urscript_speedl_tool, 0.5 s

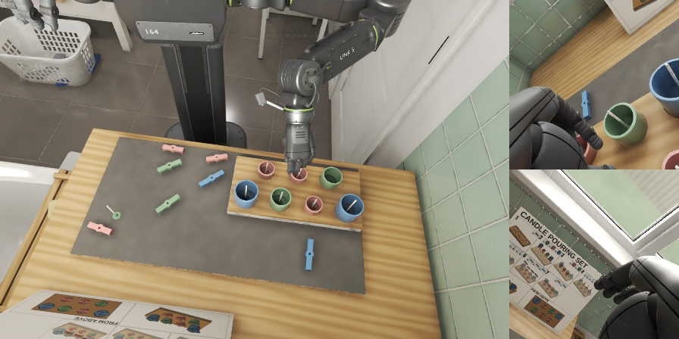R -191 205 325, -5 99 -10, -21 -11 -97, 81, tips 13 -10 103, 18 89 104, 3 90 105, -11 90 102, -24 88 86. L 116 591 343, 2 100 -2, -10 2 99, 9, tips 13 -24 105, 13 -54 105, 6 -37 63, -8 -33 55, -18 -33 50. Base. Camera 713, 5 87 48, 100 -6 0

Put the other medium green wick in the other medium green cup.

speedl(in_tool([-0.001, 0.001, 0.000, 0.00, 0.00, 0.00]), a=5) # right
rq_move(0) # right
set_thumb([0.000, 0.000, 0.000]) # right
set_index([0.000, 0.000, 0.000]) # right
set_middle([0.000, 0.000, 0.000]) # right
set_ring([0.000, 0.000, 0.000]) # right
set_little([0.000, 0.000, 0.000]) # right
speedl(in_tool([0.226, -0.033, -0.008, 0.02, 0.01, 0.13]), a=5) # left
rq_move(225) # left
set_thumb([0.000, 0.000, 0.000]) # left
set_index([0.000, 0.000, 0.000]) # left
set_middle([0.000, 0.000, 0.000]) # left
set_ring([0.000, 0.000, 0.000]) # left
set_little([0.000, 0.000, 0.000]) # left
set_base([0.000, 0.000, 0.000])
